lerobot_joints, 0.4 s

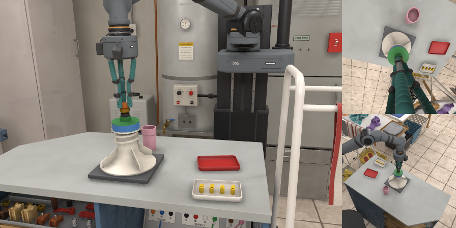R joints -2 48 54 60 -22 77 52, 551 -341 220, 0 0 -100, -87 50 0, 19. Torso joints 881. Camera 1385 13 436, -93 -23 -28, -24 97 -2
{"j1.pos": -1.5, "j2.pos": 47.5, "j3.pos": 54.0, "j4.pos": 60.3, "j5.pos": -21.6, "j6.pos": 77.3, "j7.pos": 51.9, "grip.pos": 15, "t1.pos": 881.3}

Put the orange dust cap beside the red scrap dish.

{"j1.pos": -1.5, "j2.pos": 47.5, "j3.pos": 53.6, "j4.pos": 60.4, "j5.pos": -21.8, "j6.pos": 77.6, "j7.pos": 51.8, "grip.pos": 9, "t1.pos": 881.3}
